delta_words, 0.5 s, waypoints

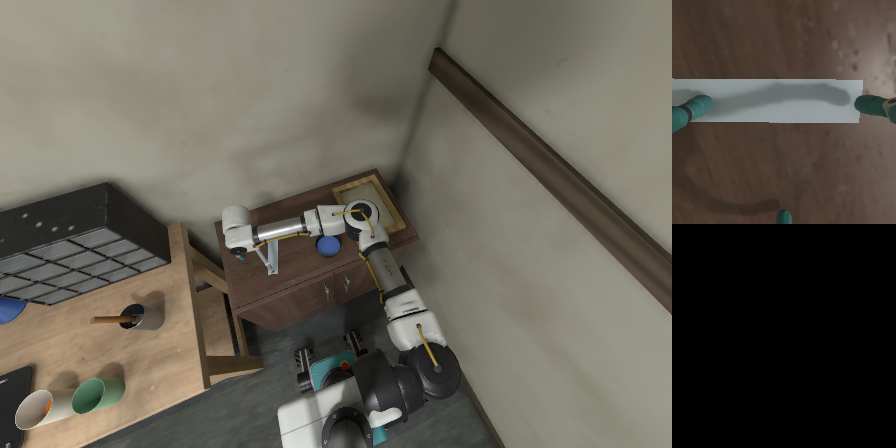R -295 944 358, 0 100 0, -38 0 -92, 140, tips 0 -77 200, 66 38 199, -66 38 200. Base. Head -19 62. Camera 1768, 0 88 47, 100 0 0

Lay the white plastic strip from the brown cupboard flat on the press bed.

R down 16 tipaway 0 open 1t500500500i501500500m500501500 B500500500
